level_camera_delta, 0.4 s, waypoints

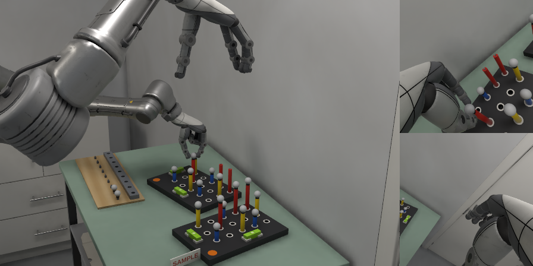R 18 229 940, 0 100 0, 92 0 40, 104, tips 9 -10 133, 25 112 135, 7 113 135, -11 113 131. L -22 672 1578, 0 100 0, -96 0 -29, 8, tips 16 -33 134, 17 -66 135, 7 -48 68, -11 -46 61. Base. Camera 792, 0 36 93, 100 0 0

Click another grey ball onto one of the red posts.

R500500500 L500485499500500500507t499505500i499493500m500502504r500502505 B500500500
